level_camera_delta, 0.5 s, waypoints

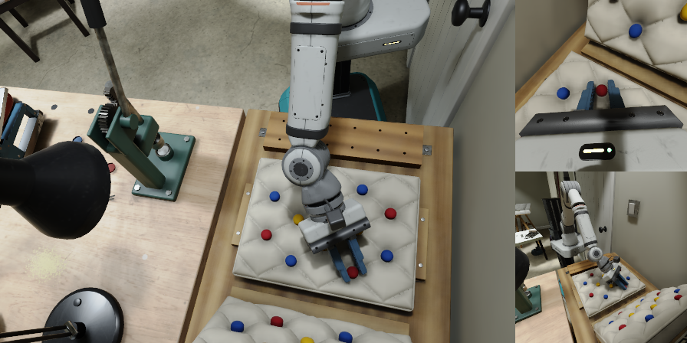R 56 715 134, 31 64 -70, -92 0 -40, 23. Camera 738, -15 89 43, 99 16 0

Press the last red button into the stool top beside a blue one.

R500488500501500500503
